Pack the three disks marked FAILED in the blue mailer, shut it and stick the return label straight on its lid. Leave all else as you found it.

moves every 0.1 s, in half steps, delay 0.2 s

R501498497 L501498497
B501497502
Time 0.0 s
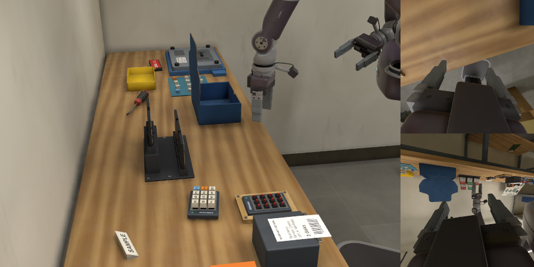C526 R627620646417537459550520416094e676532688 L544640577500600500541500591094e579524563

B505491509
B511482518
B516473526
B521465533
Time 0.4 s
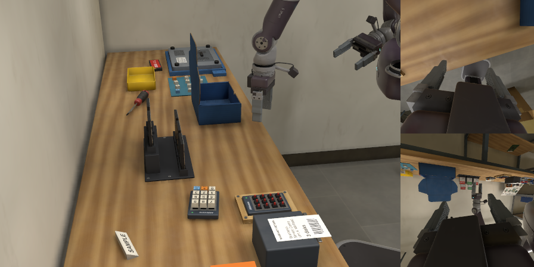C526 R625620648418537457553520417094e672532693 L544639577500600500538500592094e579524565

L500500506 B526458540
B529452546
B531448551
B534446554
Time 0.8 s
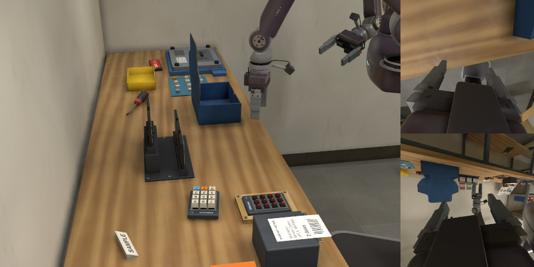C526 R615620661423537448561520423094e660532707 L542640583500600500529500596094e578524572

B535445554
B535444555
B534446553
B532448550
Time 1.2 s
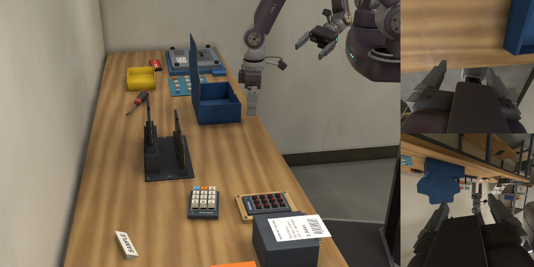C526 R594620681434537435574520436094e627532737 L537640591500600500510500599094e574524588

B529453546
B525458541
B521465534
B517472527
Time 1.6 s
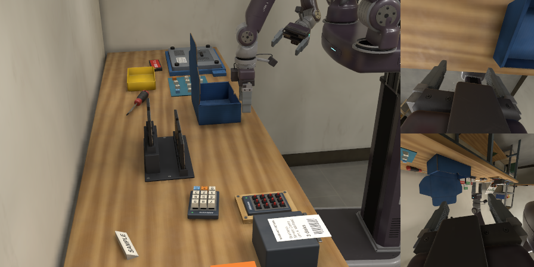C526 R576620694444537426582519447094e601532753 L532640597500600500496500600094e569524598

B511481518
R503498497 B505490510
hold
hold
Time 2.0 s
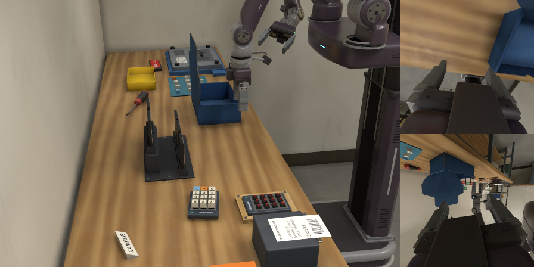C526 R567620699448537423586519452094e590532759 L529640599500600500490500599094e567524602

hold
hold
hold
R496498501506494506497 L490498495496510506500
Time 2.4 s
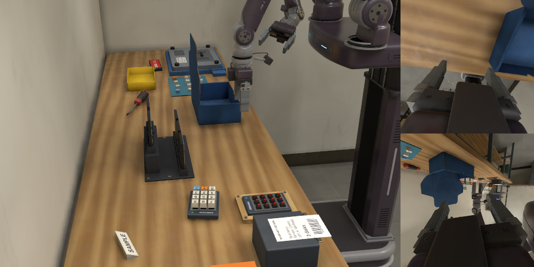C526 R568620698448537423586520452094e589532759 L530640598500600500490500599094e567524603

R492496501514486516492 L480498486491522512495
R485496501520478525500 L469498479488532519500
R480498503525474529495 L458496477486540524500
R477498506528472530500 L456496478486540524500
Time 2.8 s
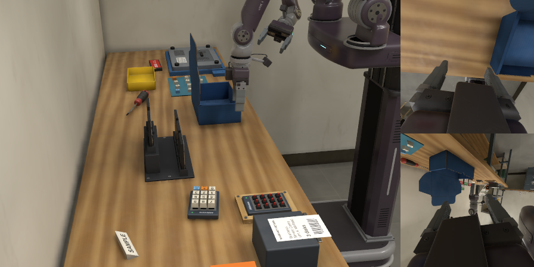C526 R566620699451538422587530460086e587530758 L526640596494600496501504600089e567524603

R475496507529470532494 L458496479487536524494
R476496509528470535500 L456494478492532524500
R476496509528472535494 L451494477497526527497
R473496508528472535500 L450496480505512530500
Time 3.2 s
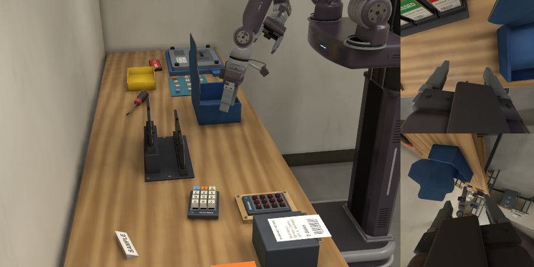C526 R559620701460545421581559493075e581524749 L515639591471595491530518594083e567525602

R473496508525472533495 L452496479512496532500
R473498508522474530500 L455498482516486532500
R475498507521478529495 L458500485518480532500
R477496508519478529500 L461504487518474532500
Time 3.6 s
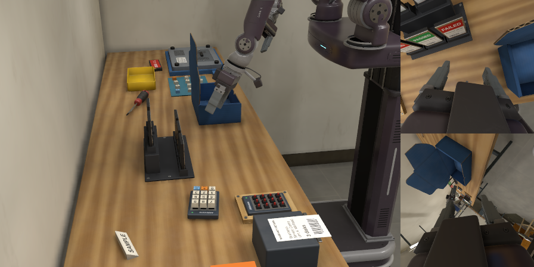C526 R553620703465552422562575521064e579520743 L504639587450587497527518595080e564528596

R477496508519478529494 L464510490517472530500
R471496508521476533500e498496490 L460514489518470532500e475544494
R467496510521474535493 L458518490519468534500
R465494510523474534500 L467516491515472531500
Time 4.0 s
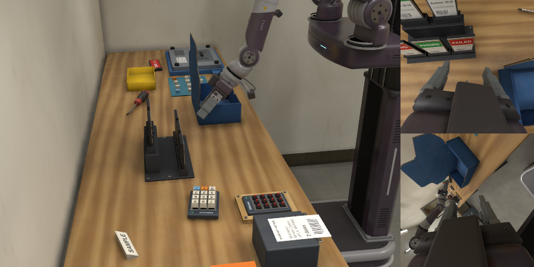C526 R548619705466555424542581540053e578519740 L496641585435576497507510599080e563533594

R467494510522474532496 L478512493508480523500
R473494508517476530500 L490504495504490511500
R476496509517480528495 L499500498501496504500
R470496511520478531500
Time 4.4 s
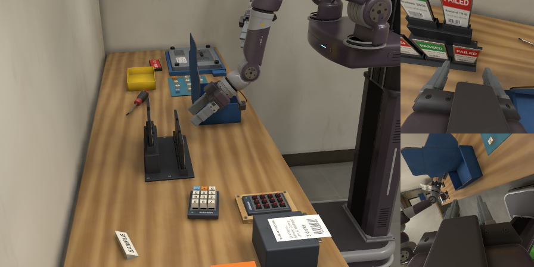C526 R539618707467559427507579561042e576517737 L489644584422562491489500599080e558543594

R465494510521474535500
R462494512521472535500
R464494511521474533500
R469494509519476529500
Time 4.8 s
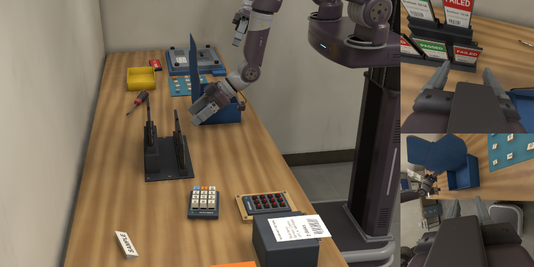C526 R531618710466562430476567571037e575517735 L489644584422562490488500599080e558544594

R473494508517478528497
R469494509517478530497
R464494511521474533500
R460494513524472536500
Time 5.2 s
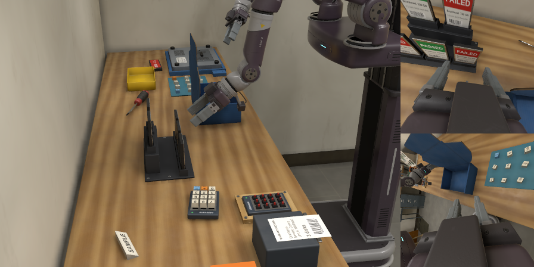C526 R524617712464564432450548572034e573518733 L489644584422562490488500599080e558544594

R458494513524472536500
R460494513524472536500
R462492512523474534500
R469492509518478525500
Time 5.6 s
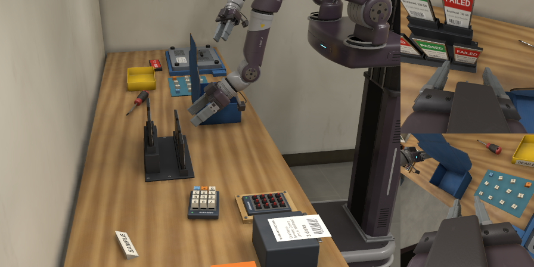C526 R515616715462566436425518564034e571519732 L489644584422562490488500599080e558544594

R479494508511484519500
R491496503
R500498500501500504500
hold
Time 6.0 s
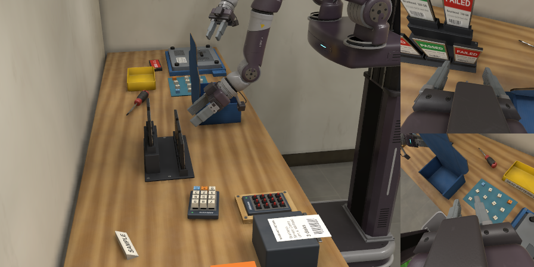C526 R509615717460567437416501554034e570521732 L489644584422562490488500599080e558544594

hold
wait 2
R504498499 L504498499
hold
R504496499
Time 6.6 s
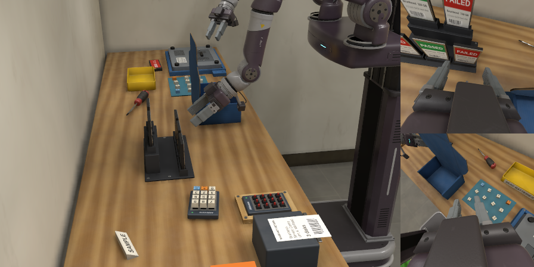C526 R509615717459567438416500555034e570520732 L489644583422562490488500599080e558543594

hold
hold
hold
L490502497
L476508494
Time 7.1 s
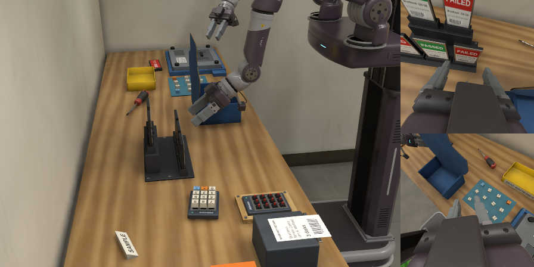C526 R510615717459567438416500555034e570520732 L489644583422562490488500599080e558543594

L467514491501500502500
L465516491
L470516494
L477514496
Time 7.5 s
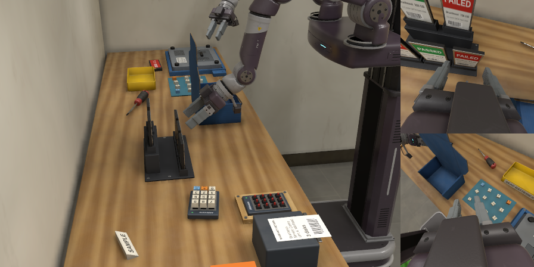C526 R510615717459567438416500555034e570520732 L483647582422561490488500599080e556549594

L482512496
L484512497
hold
L500500500500500500475
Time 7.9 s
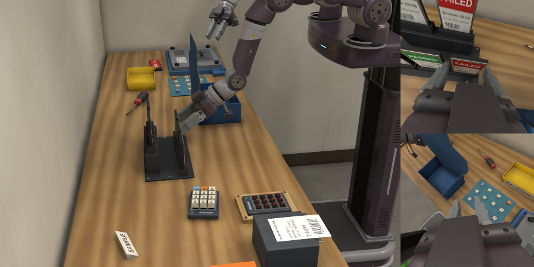C526 R510615717459567438416500555034e570520732 L478650581422561490488500599080e554554594

hold
hold
hold
L502496499
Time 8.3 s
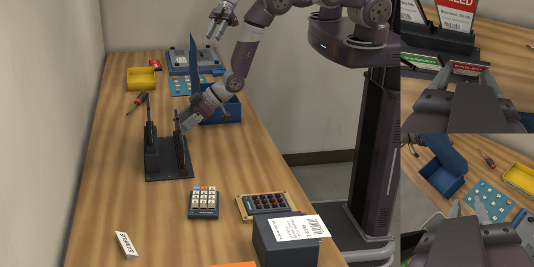C526 R510615717459567438416500555034e570520732 L477651581422561490488500599070e554554594

L502480499
L502458499
L504436499
L510420498
L536422500
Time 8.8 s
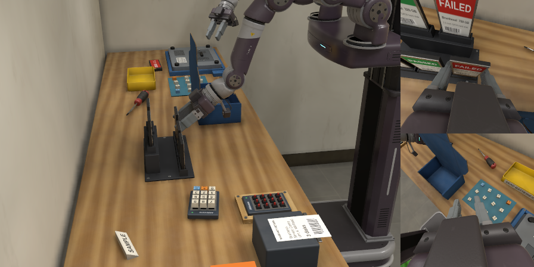C526 R509615717459567438416500555034e570520732 L477645581422562491488500599070e556547594

L564436500
L582452502504496499500
L586462507509490495500
L572472512512484491500
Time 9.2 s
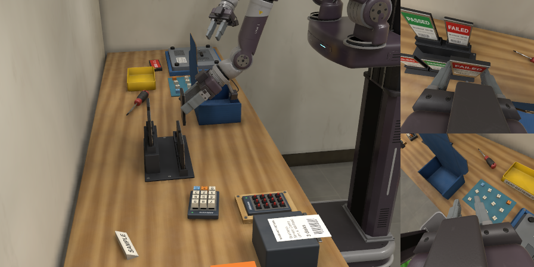C526 R510615717459566437416500555034e570520732 L487630581422561490487500599070e563531594

L557478515515480488500
L556476520522472485500
L564474524528464483500
L562474524528464483500
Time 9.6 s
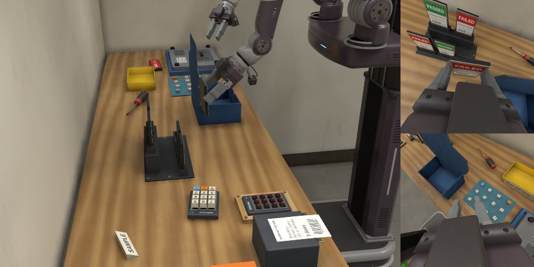C526 R510615717459566437416500555034e570520732 L500625584427567487477493597070e568522597

R504498499 L556474524525466487500
L549480525525468487500
L542486527526470489500
L529494538530468489500
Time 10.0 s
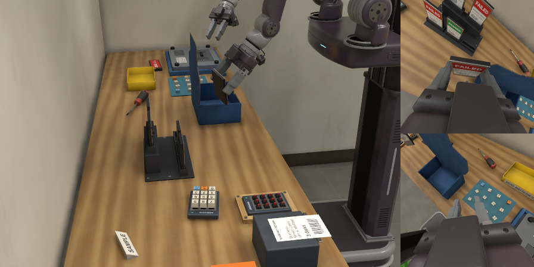C526 R510615717459566437416500555034e570520732 L515619590440578484448477582070e578510603

L517500547532468488500
L506504551530472489500
L497510550528478490500
L494510549526480490500
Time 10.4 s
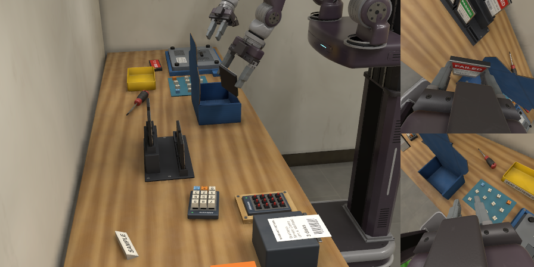C526 R510615717459567438416500555034e570520732 L520618598450586489429466561070e580507607

L493510545524482491500
L492510543524484491500
L493508545524486491500
L494508549526486490500
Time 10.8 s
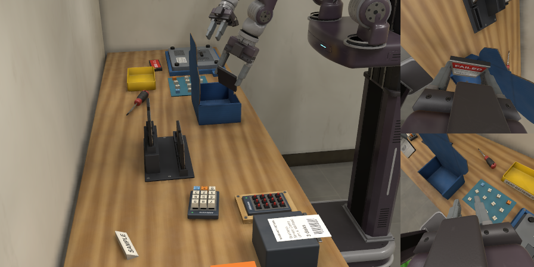C526 R510615717459567438416500555034e570520732 L518621609458591499418462543070e580511610

Re496502501 L493512556531484485500e498534505
L489514568537480480500
L489512568537482480500
L490510561534486483500
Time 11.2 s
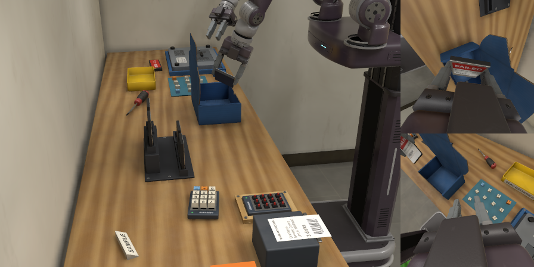C526 R510615717459566438416500555034e570520732 L517624619465593512411463527070e580516611

L492512558534486481500
L492514567536484476500
L489514574539484473500
L486514579541486472500
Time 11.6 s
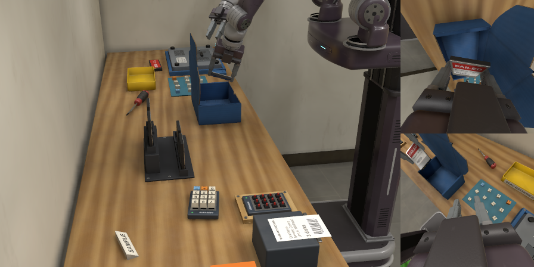C526 R510615717459567438416500555034e570520732 L514627633477592532404473506070e574523612

L489512568538488476500
L494508547528490483500
L497502527517494489500
hold
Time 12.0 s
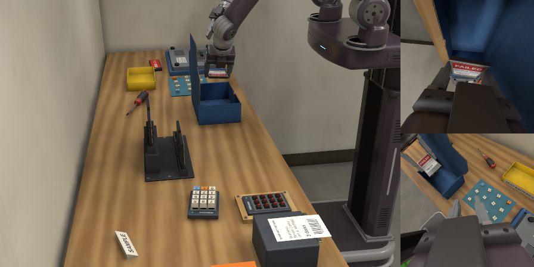C526 R509615717459567438416500555034e570520732 L511631651491581557401496490070e564535614

L502498499
hold
hold
L502510499
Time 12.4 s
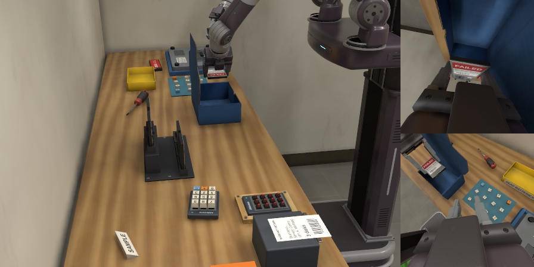C526 R510615717459566438416500555034e570520732 L511631653493579561401500489070e563536614

L501528497
L499548496
L496568495
L494580496501498502500
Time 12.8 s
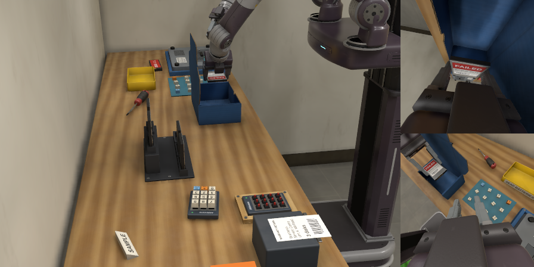C526 R510615717459566438416500555034e570520732 L510637653493579561401500489070e561541614

L496580495
L499570496
L499560498
L499546498
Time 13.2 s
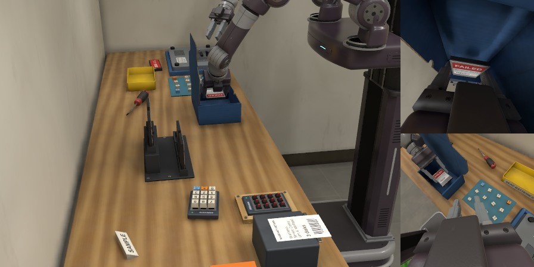C526 R510615717459567438416500555034e570520732 L509654652493579562401500488070e557556614

L501532497
L501518497
L504504499500500500513
L504500499
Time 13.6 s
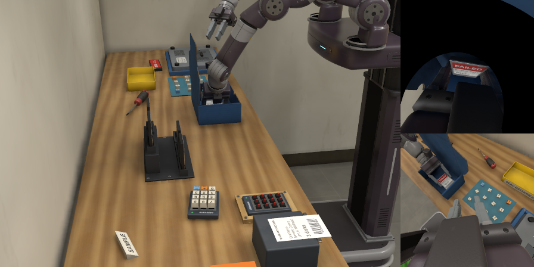C526 R510615717459566438416500555034e570520732 L508662652492579561401499488070e556563614

hold
hold
hold
L504486499
L504466501
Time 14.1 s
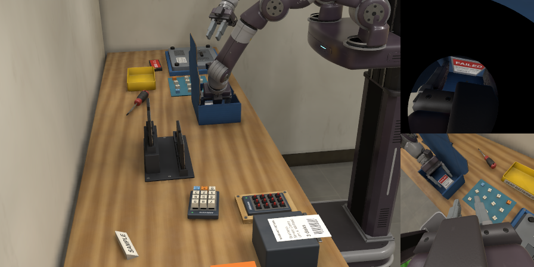C526 R510615717459566437416500555034e570520732 L508662652492579561401500488082e556563614

L506442500
L510424498
L513418489494504502500
L514420476489510506500
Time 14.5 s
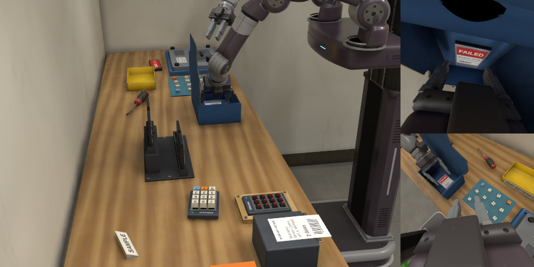C526 R510615717459566437416500555034e570520732 L509654652492579561401500488083e557557614

L513440459484514508500
L514466446476518511500
L515480431469522514500
L517482413463528516500
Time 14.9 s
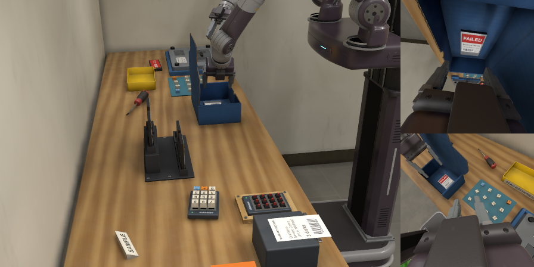C526 R510615717459566437416500555034e570520732 L512639644492585552400492498083e563538613

L518482410464530517500
L516484422468528516500
L514484422469528514500
L512484417467530514500
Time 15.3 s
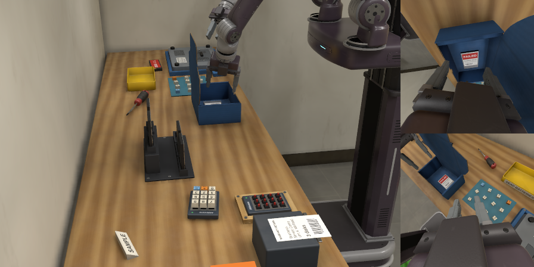C526 R510615717459566437416500555034e570520732 L515636629489594533403482518083e567531610

L512486417467530514500
L511488419468528512497
L505490421470528511500
L501492416471530513500
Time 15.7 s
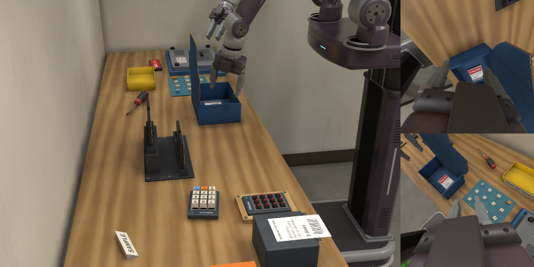C526 R510615717459566437416500555034e570520732 L518632609483598511413480546079e572523606

L497496416473530512500
L492500420474528511500
L486504422474528511500
L483506419474530511500
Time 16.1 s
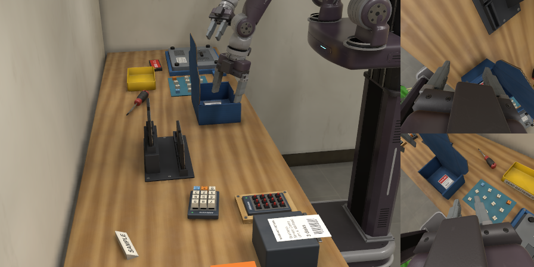C526 R510615717459566437416500555034e570520732 L517632592475597496428484567080e574522601

L483506419476530511500
L484506421478528510500
L482506421480526509500
L481506424481526511500
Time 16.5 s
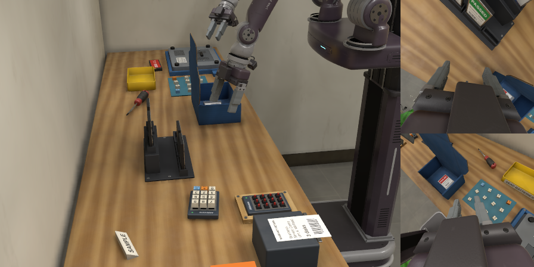C526 R510615717459566438416500555034e570520732 L513633575466593486445492583080e574525595

L480506422482524515500
L479504418485522518500
Re500502500 L478506421489520521500e477512436
L474510429490520525500
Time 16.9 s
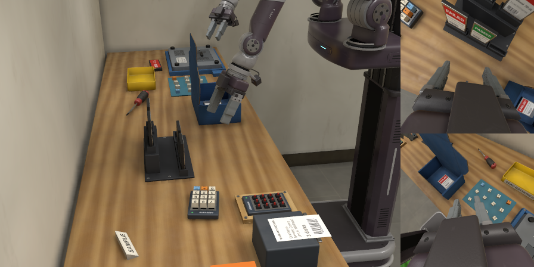C526 R510615717459566438416500555034e570520732 L509635561456588482460498591080e572528588

L462514431491522533500
L448522434489526540500
L451524448490524538500
L463518462492518531500
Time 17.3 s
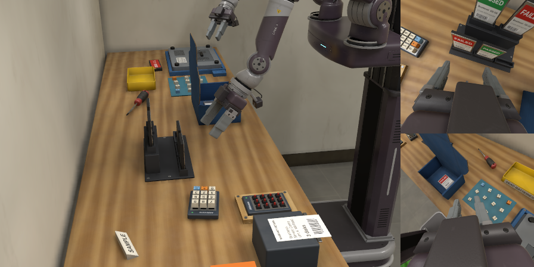C526 R510615717459566438416500555034e570520732 L499639544433573486479499598080e569538571

L480510480494512519500
L494502494
hold
L502498499501500502500
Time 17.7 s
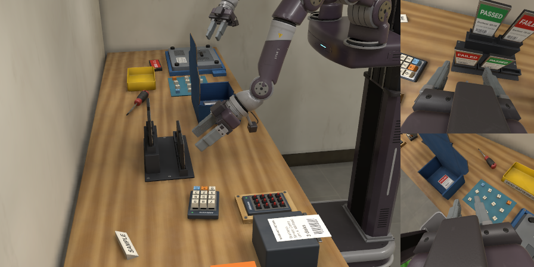C526 R510615717459567438416500555034e570520732 L494642539422562491488500599080e569548566

hold
hold
L501500502
L492506501
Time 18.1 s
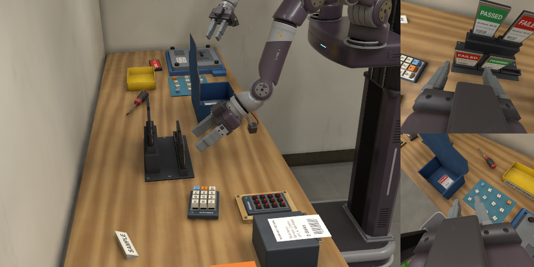C526 R510615717459567438416500555034e570520732 L494642538422561491488500599080e569548566

L480514499
L475522496500498500500
L473524495
L475522496
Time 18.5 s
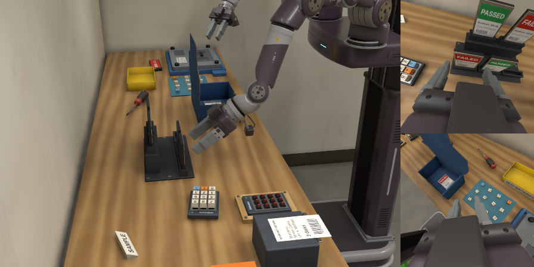C526 R510615717459567438416500555034e570520732 L491645538422561491488500599080e568551566

L478518497
L480514499
L485510499
L494506500
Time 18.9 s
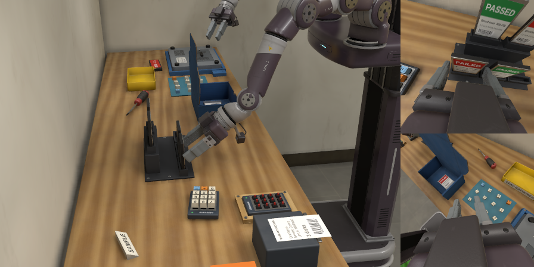C526 R510615717459567438416500555034e570520732 L485650537422561491488500599080e565558566

L500500500500500500476
hold
hold
hold
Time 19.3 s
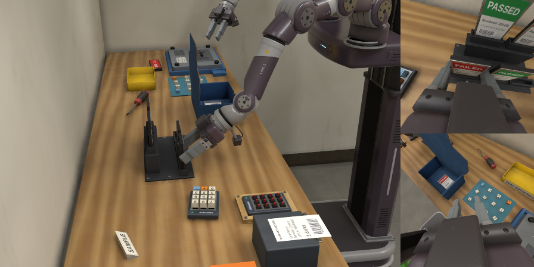C526 R510615717459567438416500555034e570520732 L483651537422562490488500599070e564561567

L502494499
L502478499
L503456501
L505432502
L511418502
L540422505
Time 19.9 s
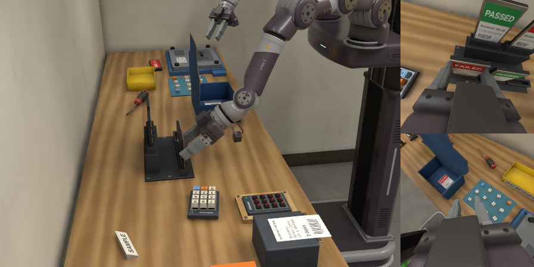C526 R510615717459567438416500555034e570520732 L483647537422561490488500599070e565557567

L570436511499500498500
L579454524502498493500
L575468536504494488500
L554480548504492482500
